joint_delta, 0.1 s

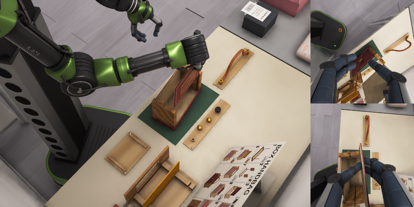R joints -25 15 84 40 -105 45, 509 87 1033, 26 36 -90, 92 -36 12, 0, tips 0 -7 145, 12 8 146, -12 7 146. L joints -33 -36 133 -43 -66 -117, 323 167 1055, 22 2 -98, 91 37 21, 28, tips 0 23 145, 12 -22 146, -12 -22 146. Torso joints 835. Base. Camera 587 -662 2039, -15 48 -86, 97 23 -4

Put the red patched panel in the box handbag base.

R500500491498507494500t500523486i500478488m500478487 L500500500500500500501t500499500i500500500m500500500
